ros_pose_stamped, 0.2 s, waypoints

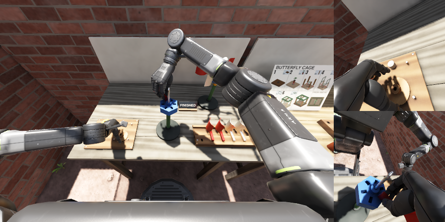R 461 14 262, -9 1 -100, -76 65 8, 5, tips 17 36 124, 20 58 126, 5 54 125, -12 50 121, -27 50 109. L 378 270 55, 3 -9 -100, -94 -33 0, 93, tips 15 8 124, 21 -98 127, 4 -101 125, -12 -103 122, -28 -100 104. Base. Head 0 50. Camera 70 2 613, 64 0 -77, 0 -100 0
right_pose: {position: {x: 0.4613, y: 0.0143, z: 0.2624}, orientation: {x: 0.420, y: -0.906, z: -0.024, w: 0.041}}
right_gripper: {position: 0.0051}
right_thumb: {thumb_x: 0.0171, thumb_y: 0.0358, thumb_z: 0.1237}
right_index: {index_x: 0.0197, index_y: 0.0577, index_z: 0.1262}
right_middle: {middle_x: 0.0046, middle_y: 0.0543, middle_z: 0.1248}
right_ring: {ring_x: -0.0122, ring_y: 0.0502, ring_z: 0.1213}
right_little: {little_x: -0.0273, little_y: 0.0504, little_z: 0.1088}
left_pose: {position: {x: 0.3782, y: 0.2703, z: 0.0546}, orientation: {x: 0.815, y: -0.578, z: 0.036, w: 0.027}}
left_gripper: {position: 0.0928}
left_thumb: {thumb_x: 0.0149, thumb_y: 0.0080, thumb_z: 0.1242}
left_index: {index_x: 0.0208, index_y: -0.0981, index_z: 0.1265}
left_middle: {middle_x: 0.0043, middle_y: -0.1015, middle_z: 0.1254}
left_ring: {ring_x: -0.0122, ring_y: -0.1026, ring_z: 0.1220}
left_little: {little_x: -0.0277, little_y: -0.1003, little_z: 0.1045}
base: {forward: 0.0000, left: 0.0000, turn_left: 0.000}
head: {pan: 0.000, tilt: 0.871}

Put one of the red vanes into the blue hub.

right_pose: {position: {x: 0.4615, y: 0.0146, z: 0.2554}, orientation: {x: 0.420, y: -0.907, z: -0.023, w: 0.040}}
right_gripper: {position: 0.0000}
right_thumb: {thumb_x: 0.0141, thumb_y: 0.0678, thumb_z: 0.1077}
right_index: {index_x: 0.0196, index_y: 0.0343, index_z: 0.1153}
right_middle: {middle_x: 0.0050, middle_y: 0.0450, middle_z: 0.1198}
right_ring: {ring_x: -0.0118, ring_y: 0.0472, ring_z: 0.1196}
right_little: {little_x: -0.0274, little_y: 0.0505, little_z: 0.1088}
left_pose: {position: {x: 0.3785, y: 0.2707, z: 0.0543}, orientation: {x: 0.815, y: -0.578, z: 0.036, w: 0.027}}
left_gripper: {position: 0.0932}
left_thumb: {thumb_x: 0.0149, thumb_y: 0.0082, thumb_z: 0.1247}
left_index: {index_x: 0.0210, index_y: -0.1021, index_z: 0.1252}
left_middle: {middle_x: 0.0044, middle_y: -0.1017, middle_z: 0.1254}
left_ring: {ring_x: -0.0122, ring_y: -0.1028, ring_z: 0.1219}
left_little: {little_x: -0.0281, little_y: -0.1008, little_z: 0.1041}
base: {forward: 0.0000, left: 0.0001, turn_left: 0.000}
